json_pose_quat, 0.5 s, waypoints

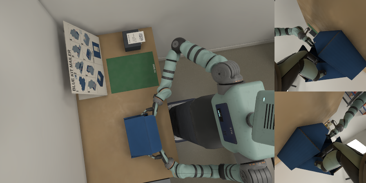R 460 -107 100, 99 16 0, -16 99 0, 0, tips 12 32 103, 17 42 105, 3 43 104. L 464 110 105, 98 -19 1, 19 98 0, 0, tips 12 -30 103, 18 -40 104, 7 -41 105. Base. Camera 516 -93 1209, -5 -15 -99, -98 18 2
{"right": {"position": [0.460, -0.107, 0.100], "rotation": [0.706, -0.057, 0.704, 0.054], "gripper": 0.000, "thumb": [0.012, 0.032, 0.103], "index": [0.017, 0.042, 0.105], "middle": [0.003, 0.043, 0.104]}, "left": {"position": [0.464, 0.110, 0.105], "rotation": [0.708, 0.065, 0.701, -0.067], "gripper": 0.000, "thumb": [0.012, -0.030, 0.103], "index": [0.018, -0.040, 0.104], "middle": [0.007, -0.041, 0.105]}, "base": [0.000, 0.000, 0.000]}

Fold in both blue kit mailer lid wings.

{"right": {"rotation": [0.704, -0.051, 0.707, 0.052], "thumb": [0.014, 0.048, 0.097], "index": [0.016, 0.029, 0.099], "middle": [0.004, 0.038, 0.102]}, "left": {"rotation": [0.703, 0.068, 0.705, -0.064], "thumb": [0.019, -0.046, 0.097], "index": [0.016, -0.027, 0.097], "middle": [0.004, -0.031, 0.100]}}
